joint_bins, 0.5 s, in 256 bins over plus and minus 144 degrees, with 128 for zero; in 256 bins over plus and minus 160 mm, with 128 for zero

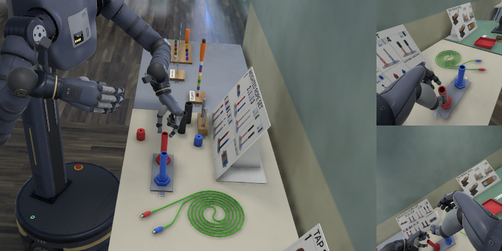R joints 10 49 40 113 -84 81 -131, 456 -378 452, 25 89 -39, 97 -25 5, 49, tips 15 15 124, 21 79 126, 4 79 125, -12 80 122, -27 82 110. L joints 49 16 -69 100 26 -66 78, 518 -102 145, -5 -45 -89, -99 12 0, 17, tips 16 -25 124, 15 -70 125, 6 -43 73, -10 -40 64, -21 -39 58. Torso joints 723. Base. Camera 930 -1209 1024, -23 78 -58, 93 34 9

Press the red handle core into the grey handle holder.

128 128 128 128 128 128 128 133 128 128 128 128 128 128 128 128 128 128 128 128 128 128 128 129 128 128 129 129 127 129 13 128 122 128 128 135 128 128 128 129 128 127 130 128 128 130 128 128 128 128
